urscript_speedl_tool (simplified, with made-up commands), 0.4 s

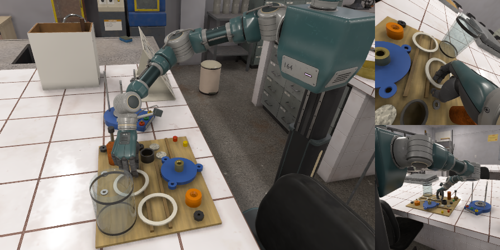R -147 618 657, 12 99 0, -8 1 -100, 22, tips 15 28 124, 23 65 126, 7 65 125, -10 40 66, -21 39 60. Base. Camera 644, 2 55 84, 100 -4 0

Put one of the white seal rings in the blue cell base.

speedl(in_tool([0.000, 0.000, 0.000, 0.00, 0.00, 0.00]), a=5)
rq_move(255)
set_thumb([0.000, 0.017, 0.000])
set_index([0.000, -0.019, 0.000])
set_middle([-0.001, -0.017, -0.001])
set_ring([0.000, 0.000, 0.000])
set_little([0.000, 0.000, 0.000])
set_base([0.000, 0.000, 0.000])
